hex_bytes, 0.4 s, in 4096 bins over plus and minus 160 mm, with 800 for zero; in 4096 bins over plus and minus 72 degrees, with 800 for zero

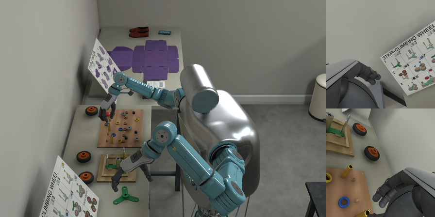R -283 1352 1829, 0 100 0, -71 0 -70, 22, tips 15 28 125, 23 65 126, 6 66 125. L -95 1015 1016, 0 100 0, 96 0 29, 96, tips 15 12 123, 21 -106 124, 4 -106 125. Base. Camera 1437, 0 58 82, 100 0 0

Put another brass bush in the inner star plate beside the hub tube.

7F88098807F580979DC40800800800800800800800800800800800800800800800000800800800800800800800800800800800800
